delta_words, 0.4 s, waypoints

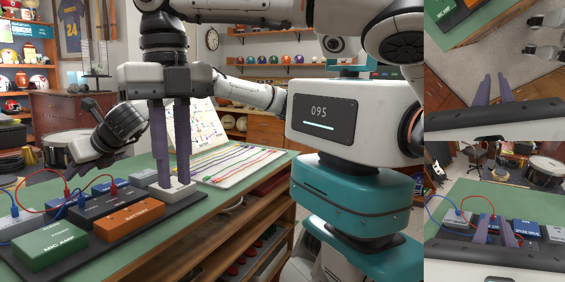R -344 250 680, -66 60 46, 57 0 82, 25. L -55 154 403, 6 99 -8, 85 -1 53, 21. Base. Camera 380, 0 23 97, 100 -1 0

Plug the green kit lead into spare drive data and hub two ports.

R right 19 up 35 away 18 tipnear 5 ccw 16 tipright 9 close 7 L left 1 away 1 tipnear 3 tipright 1 B500500500
